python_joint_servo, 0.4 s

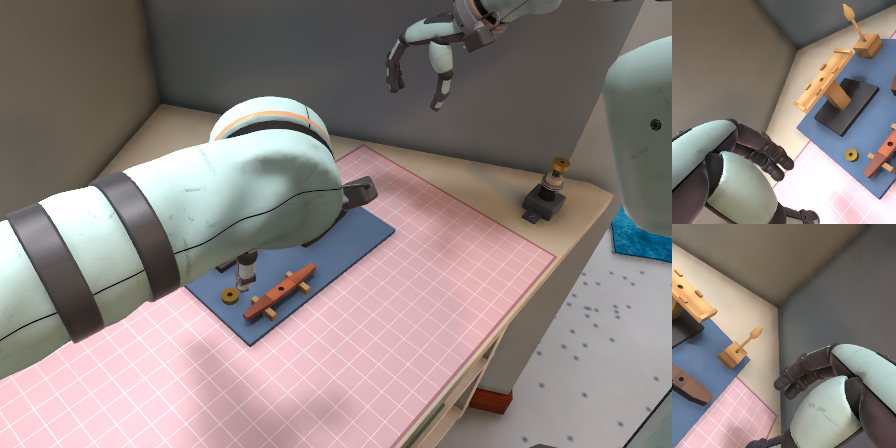R joints 142 83 -113 112 -107 68 -147, 548 -226 227, 0 0 -100, 99 12 0, 48, tips 13 9 105, 20 68 105, 5 70 105. L joints 110 64 -68 128 110 -110 125, 472 99 186, 0 0 -100, -100 0 0, 39, tips 13 -13 105, 18 -65 106, 4 -64 105. Torso joints 156. Camera 168 254 566, 52 -50 -69, -64 -77 7
right.servo_j([2.483, 1.443, -1.971, 1.963, -1.866, 1.181, -2.566])
right.gripper.move(0.048)
right.move_thumb(0.013, 0.009, 0.105)
right.move_index(0.020, 0.068, 0.105)
right.move_middle(0.005, 0.070, 0.105)
left.servo_j([1.928, 1.110, -1.194, 2.231, 1.920, -1.928, 2.183])
left.gripper.move(0.039)
left.move_thumb(0.013, -0.013, 0.105)
left.move_index(0.018, -0.065, 0.106)
left.move_middle(0.004, -0.064, 0.105)
torso.move(0.156)

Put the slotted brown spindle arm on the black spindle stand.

right.servo_j([2.281, 1.256, -1.945, 1.883, -1.936, 0.961, -2.432])
right.gripper.move(0.041)
right.move_thumb(0.013, 0.011, 0.104)
right.move_middle(0.005, 0.067, 0.106)
left.servo_j([1.791, 1.030, -1.236, 2.254, 1.731, -1.915, 2.248])
left.gripper.move(0.019)
left.move_thumb(0.014, -0.029, 0.101)
left.move_index(0.018, -0.053, 0.103)
left.move_middle(0.004, -0.059, 0.104)
